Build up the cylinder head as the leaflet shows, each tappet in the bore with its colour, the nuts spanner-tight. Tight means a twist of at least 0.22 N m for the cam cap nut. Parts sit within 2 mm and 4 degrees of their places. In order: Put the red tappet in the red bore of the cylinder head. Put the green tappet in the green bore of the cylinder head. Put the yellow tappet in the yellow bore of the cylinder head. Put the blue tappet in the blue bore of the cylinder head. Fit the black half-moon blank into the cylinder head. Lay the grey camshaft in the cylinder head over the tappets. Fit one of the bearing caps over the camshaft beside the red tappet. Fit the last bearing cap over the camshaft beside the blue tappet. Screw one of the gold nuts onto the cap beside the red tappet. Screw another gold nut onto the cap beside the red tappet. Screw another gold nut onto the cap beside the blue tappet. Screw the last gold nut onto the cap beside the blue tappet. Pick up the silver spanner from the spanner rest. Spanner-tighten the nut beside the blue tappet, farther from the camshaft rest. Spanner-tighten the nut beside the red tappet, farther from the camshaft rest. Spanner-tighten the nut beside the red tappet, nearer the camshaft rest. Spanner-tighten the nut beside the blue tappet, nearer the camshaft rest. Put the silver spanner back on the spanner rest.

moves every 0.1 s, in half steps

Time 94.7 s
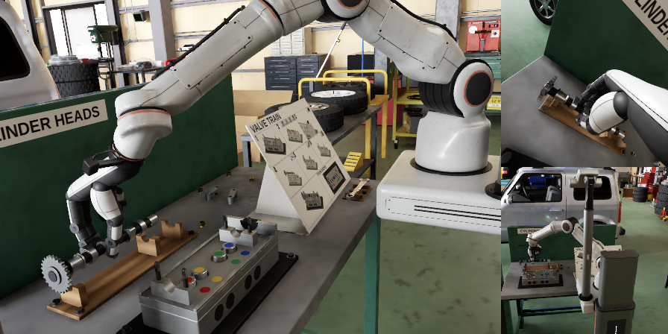C517 R423594443500600499413501549019t521546676i534584678m508588678r485561579l468559572e544483465

R587430457
R596428454
R600430452
R603440456499500498500
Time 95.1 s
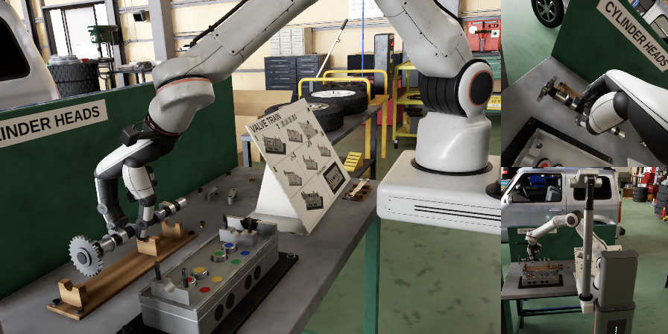C517 R444580433499600499413500549019t521546676i534583678m508588678r485561579l468559572e559468463

R608452456
R605480461
R596504466501500496500
R571524477
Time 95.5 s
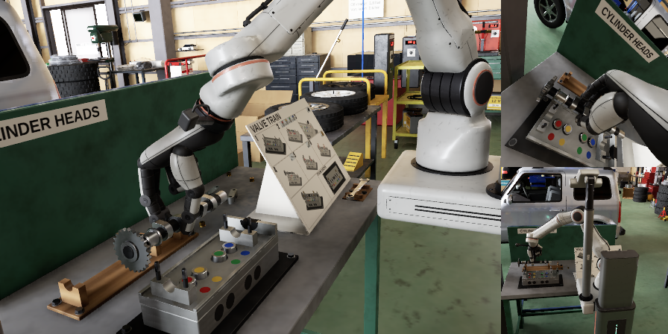C517 R466576424499600499413500549019t521546676i534583678m508588678r485561579l468559572e572460463

R540528488
R518518498
hold
hold
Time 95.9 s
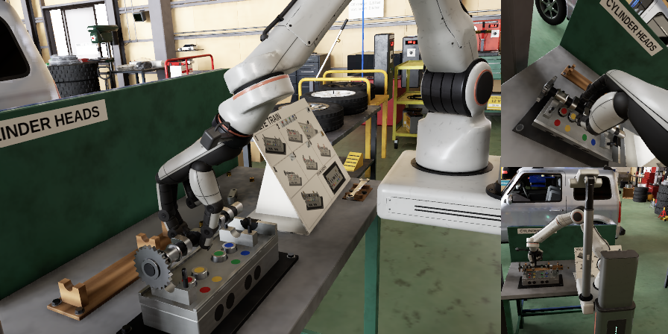C517 R472582422500600499413501549019t521546676i534583678m508588678r485561579l468559572e573460462

hold
hold
hold
hold
